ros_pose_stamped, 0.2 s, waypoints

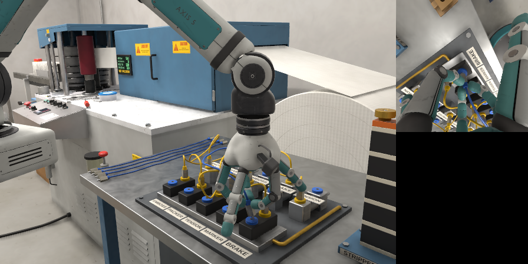R 259 -537 883, 0 0 -100, 28 96 0, 13, tips 0 -6 133, 113 -37 129, 12 16 133, -11 15 132, -113 -37 129. Base. Camera -289 -756 1189, 82 50 -26, 51 -86 -3
pose: {position: {x: 0.2594, y: -0.5366, z: 0.8831}, orientation: {x: 0.140, y: 0.990, z: -0.001, w: 0.002}}
gripper: {position: 0.0133}
thumb: {thumb_x: 0.0000, thumb_y: -0.0056, thumb_z: 0.1326}
index: {index_x: 0.1128, index_y: -0.0366, index_z: 0.1292}
middle: {middle_x: 0.0116, middle_y: 0.0163, middle_z: 0.1326}
ring: {ring_x: -0.0107, ring_y: 0.0149, ring_z: 0.1324}
little: {little_x: -0.1128, little_y: -0.0365, little_z: 0.1290}
base: {forward: 0.0000, left: 0.0000, turn_left: 0.000}

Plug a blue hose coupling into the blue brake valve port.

pose: {position: {x: 0.2593, y: -0.5367, z: 0.8831}, orientation: {x: 0.140, y: 0.990, z: -0.001, w: 0.002}}
gripper: {position: 0.0076}
thumb: {thumb_x: 0.0000, thumb_y: -0.0036, thumb_z: 0.1326}
index: {index_x: 0.1128, index_y: -0.0366, index_z: 0.1282}
middle: {middle_x: 0.0106, middle_y: 0.0143, middle_z: 0.1326}
ring: {ring_x: -0.0097, ring_y: 0.0129, ring_z: 0.1324}
little: {little_x: -0.1128, little_y: -0.0375, little_z: 0.1290}
base: {forward: 0.0001, left: 0.0000, turn_left: 0.000}
